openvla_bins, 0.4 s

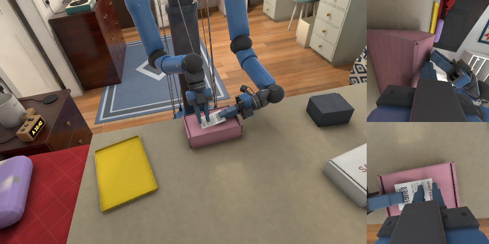R 81 -11 919, 21 93 30, -97 23 -5, 23. L 158 -27 933, -92 38 8, -33 -67 -66, 0. Base. Camera 716, -14 -73 -66

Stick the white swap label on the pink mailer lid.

130 138 137 129 128 128 62 128 127 127 128 128 128 33 128 128 128
